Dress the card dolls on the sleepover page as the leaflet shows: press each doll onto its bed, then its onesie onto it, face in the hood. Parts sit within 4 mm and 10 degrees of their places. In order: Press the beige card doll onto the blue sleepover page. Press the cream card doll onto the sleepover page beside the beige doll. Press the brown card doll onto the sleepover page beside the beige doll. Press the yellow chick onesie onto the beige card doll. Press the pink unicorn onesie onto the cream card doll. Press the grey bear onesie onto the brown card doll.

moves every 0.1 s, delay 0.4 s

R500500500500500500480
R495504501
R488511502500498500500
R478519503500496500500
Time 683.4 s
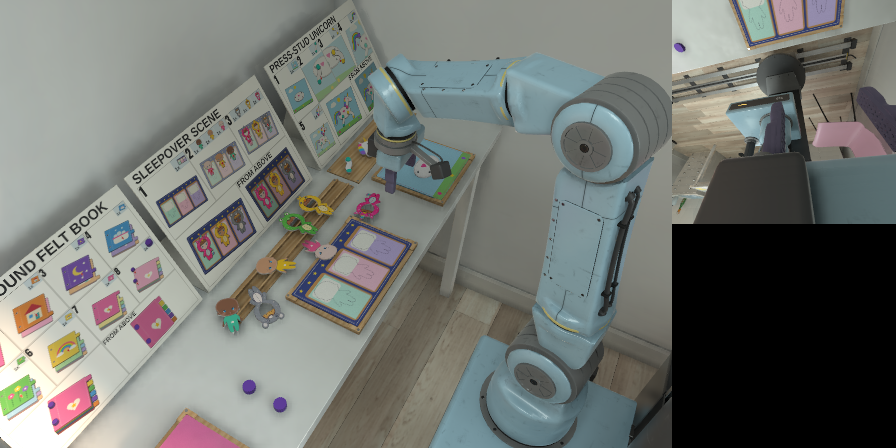C546 R523672434500600500551500586072e574597375

R471526505500495500500
R465531506500494500500
R462534506500492500500
R461534506500491500500
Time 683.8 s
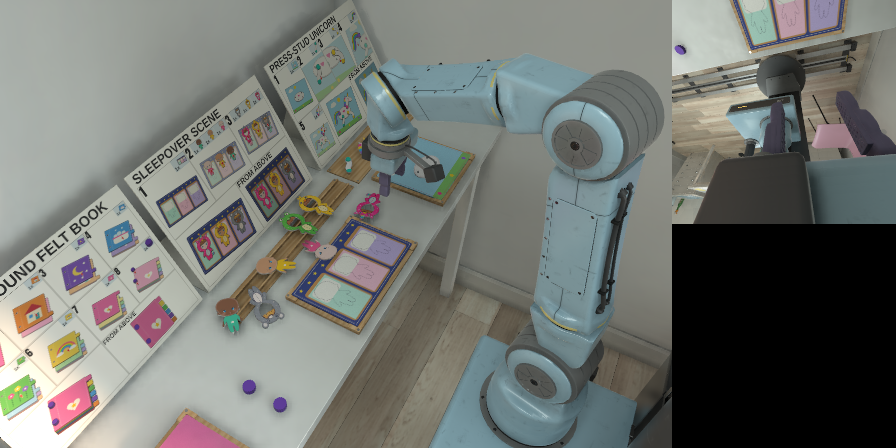C546 R518677435500600500549500587052e570597378

R462533507500491500500
R461534507500490500500
R462534506500490500500
R462534506500490500500
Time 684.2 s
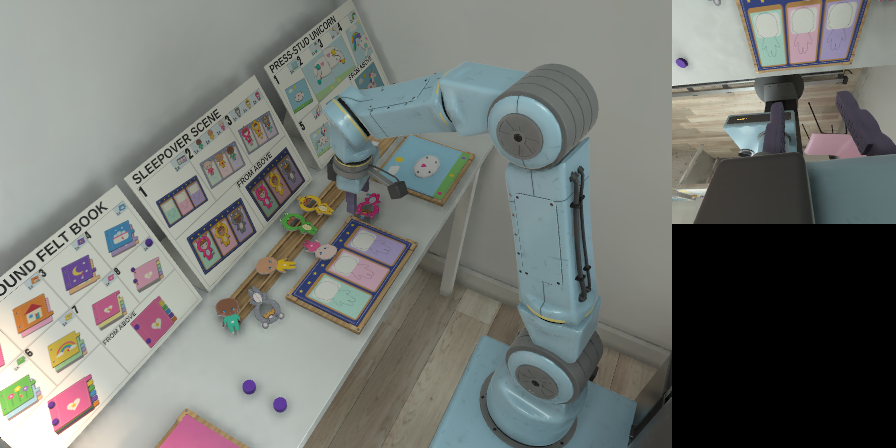C546 R503690438500600500539500592052e555602388

R461534506500490500500
R461536507500490500500
R463536507501491501500
R466538506501492501500
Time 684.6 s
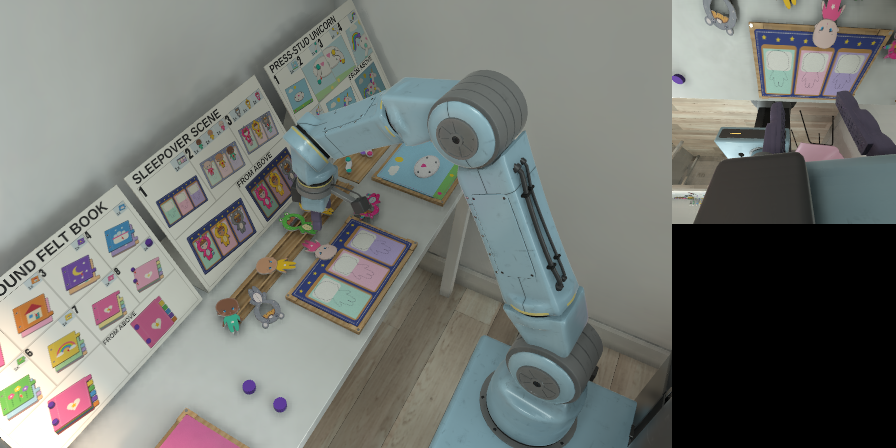C546 R486705441501600499524500597052e540611398

R469540505500493500500
R473539505500495500500
R478534504500497500500
R486524503
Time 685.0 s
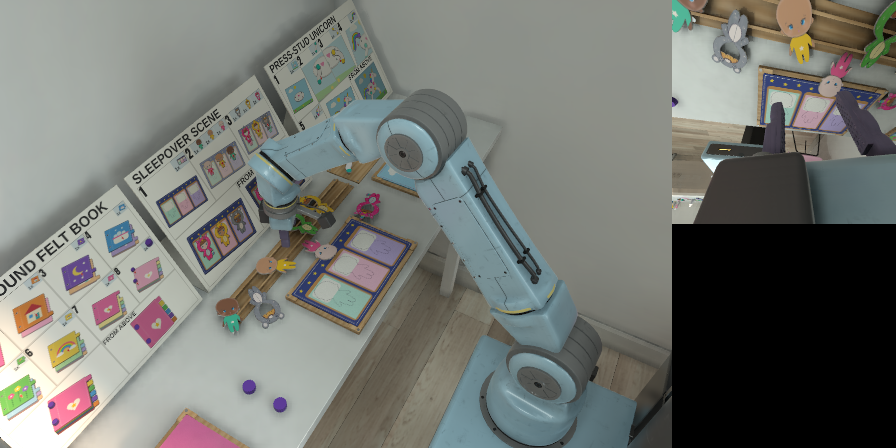C546 R472719444501600500512500599052e528621405

R491516502
R496508501
R498503500
hold
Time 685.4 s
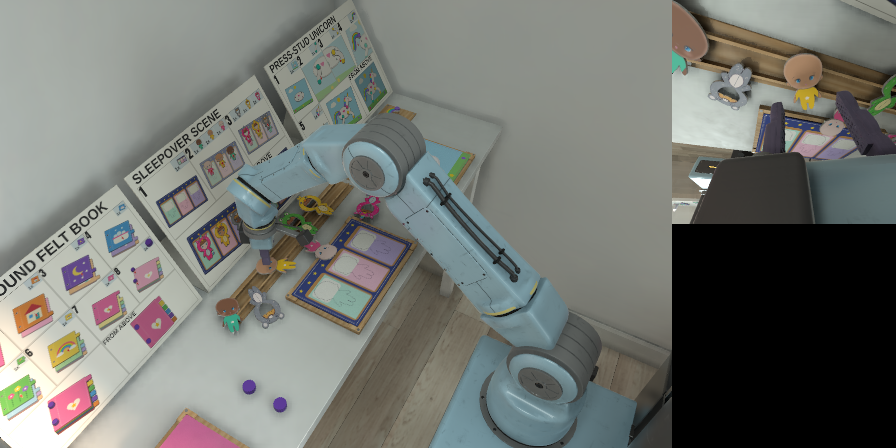C546 R460736446502600499506501600052e515637411

hold
hold
R500505500
R499510500500500501500
R499514499
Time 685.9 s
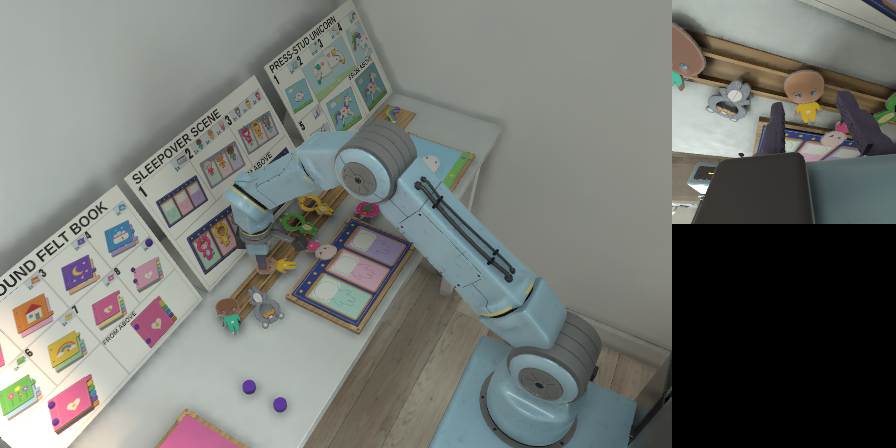C546 R459738446501600500506500600052e514638412

R499514499500500501500
R499512500
R500507501
R500504500
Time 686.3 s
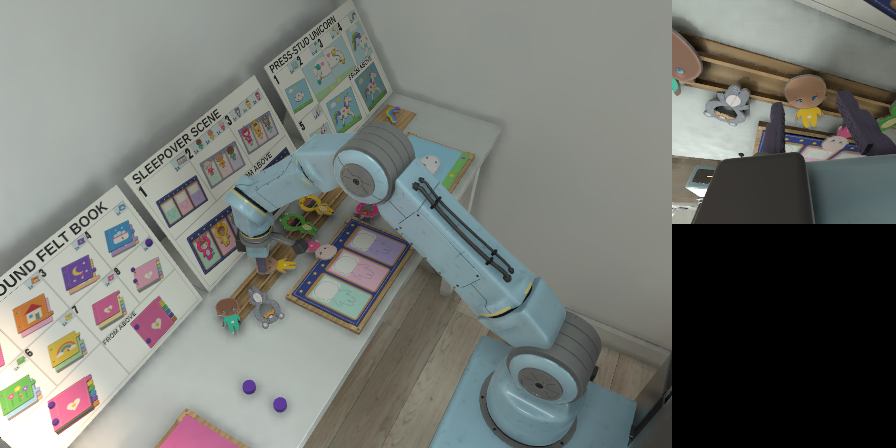C546 R459741446500600500506500600052e513639412

hold
R500500500
R500500500500499500490
hold
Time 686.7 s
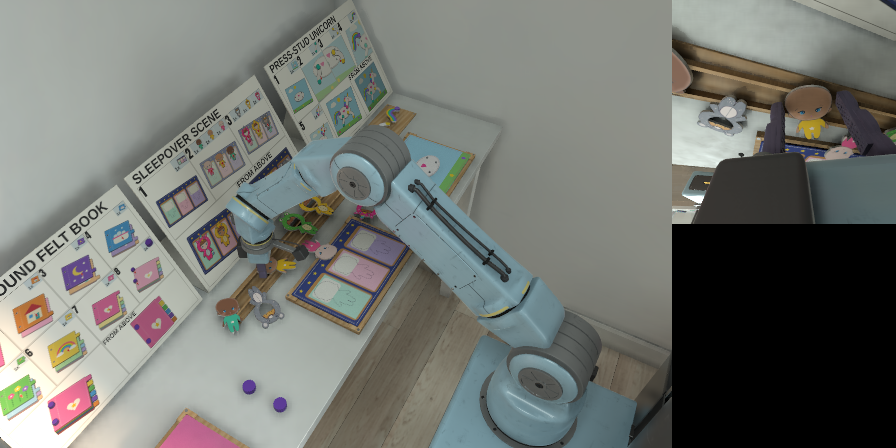C546 R459745446500600500506500600052e512642413

R500500500500500500500
R500500500500500500493
hold
hold
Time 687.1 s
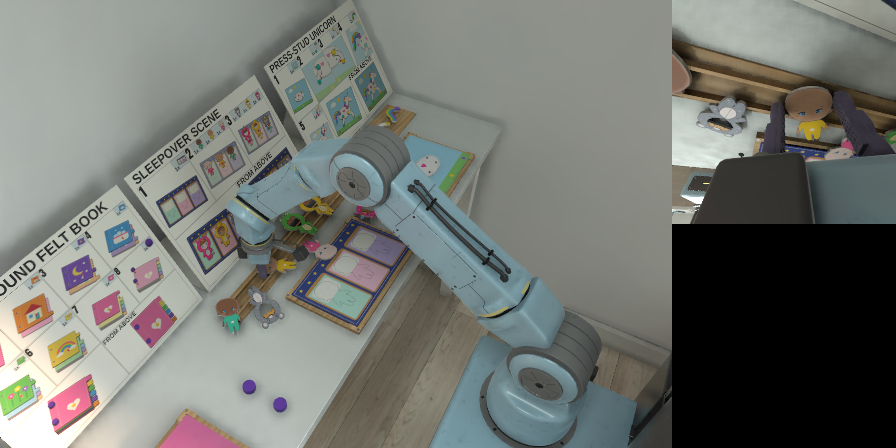C546 R459745446500600500505500600046e512642413

R501490500
R505481500500501500500
R519478501500505500500
R533481503500509500500
